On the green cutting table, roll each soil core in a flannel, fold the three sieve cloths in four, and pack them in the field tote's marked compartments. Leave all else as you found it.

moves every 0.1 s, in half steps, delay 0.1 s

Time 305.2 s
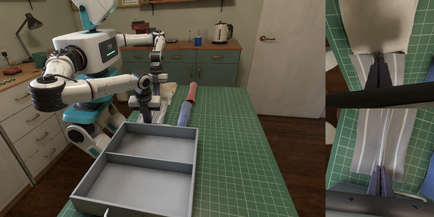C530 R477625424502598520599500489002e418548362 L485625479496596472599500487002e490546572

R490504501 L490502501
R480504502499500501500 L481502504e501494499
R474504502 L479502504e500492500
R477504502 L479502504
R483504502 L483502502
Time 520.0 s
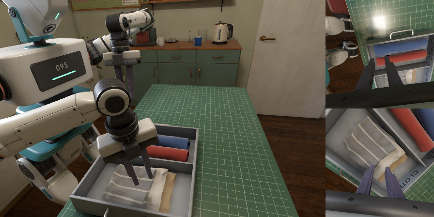C530 R479601333511599508593487534029e402548304 L461577409503598482597493477028e477514494

R460446510497528511500
R460448510498528510500e496460498
R462450509500528511500e494450500
R470458509498524510500e497460503
R479470506498516507500e497470503
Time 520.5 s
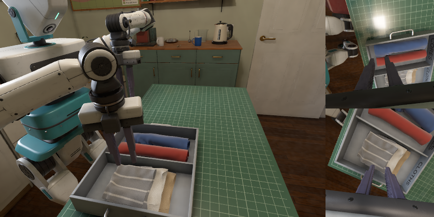C530 R469586336503600504600497508029e401538304 L461577409503598482597493477028e477513494

R487486504500508503500e499482501
hold
R500500500
hold
hold
hold
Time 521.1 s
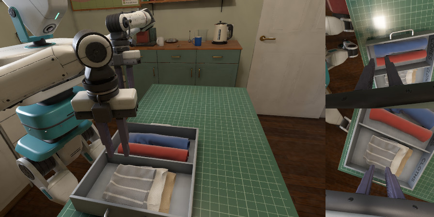C530 R466582336500600503600500500029e400534304 L461577409503598482597493477028e477513494

R490496504501504501540e492486497 L500496511500500500540
R476488509500508500540e478474491 L501494524500500500540
R460478513500514500540e471478486 L502490540500500500540
R450476514500518500540 L501486548500500500540
R447474517500520500540 L503484552500500500540
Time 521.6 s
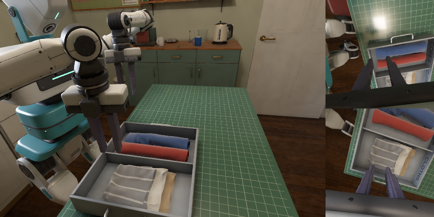C530 R460579339500600504600500492040e396530302 L461575415503598482597493477047e475514499

R447474517501518501540 L501486551500500500540
R459480514501514501540 L502490542501500501540
R471486510501512501540 L501492530501500501540
R484492504500506503540 L501496516501500499524
R494498500499502501527
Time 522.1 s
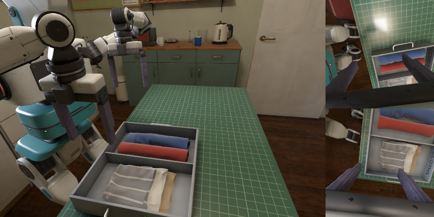C530 R448573342501600504597500478109e389528299 L461572426503598481597493477128e471518512

R500500500500500500500
hold
hold
hold
hold
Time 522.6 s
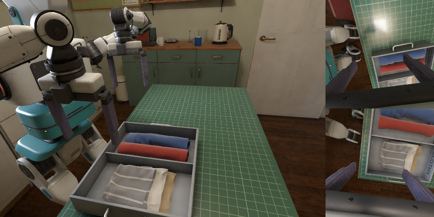C530 R448573342501600503597500478128e388527299 L461572426503598482597493477128e471518512

hold
hold
hold
hold
hold
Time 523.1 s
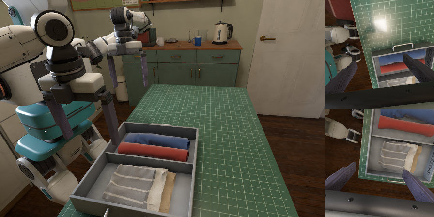C530 R448573342501600503597500478128e389527299 L461572426503598482597493477128e471518512

done
